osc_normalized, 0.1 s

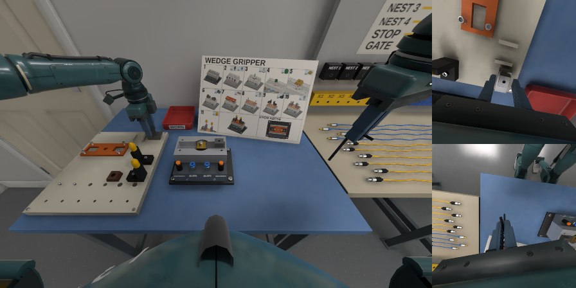R 332 -274 1069, 3 1 -100, -36 93 0, 4. L 554 252 910, 0 0 -100, 100 2 0, 35. Base. Head 0 43. Camera 112 0 1246, 73 0 -68, 0 -100 0

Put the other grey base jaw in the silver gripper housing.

[0.000, 0.000, 0.000, 0.000, 0.000, 0.000, 1.00, 0.000, -0.001, -0.007, 0.000, 0.000, 0.000, 0.37, 0.000, 0.000, 0.000, 0.000, 0.000]
